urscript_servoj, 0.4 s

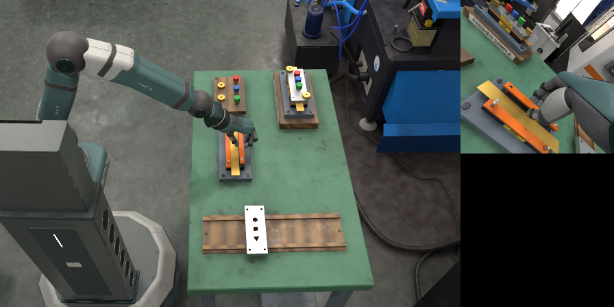R joints 84 14 116 11 1, 130 -533 65, 2 -4 -100, 8 -100 4, 12, tips 15 33 124, 23 60 125, 6 59 125. Torso joints 483. Base. Camera -746 -505 1171, 60 0 -80, 2 -100 1
servoj([1.4688, 0.2468, 2.0189, 0.1901, 0.0236])
rq_move(224)
set_thumb([0.015, 0.033, 0.124])
set_index([0.023, 0.060, 0.125])
set_middle([0.006, 0.059, 0.125])
set_torso([0.483])
set_base([0.000, 0.000, 0.0000])

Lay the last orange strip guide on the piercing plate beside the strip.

servoj([1.4688, 0.2558, 2.0315, 0.1602, 0.0232])
rq_move(255)
set_thumb([0.015, 0.038, 0.122])
set_index([0.024, 0.059, 0.124])
set_middle([0.006, 0.057, 0.124])
set_base([0.000, 0.000, 0.0001])
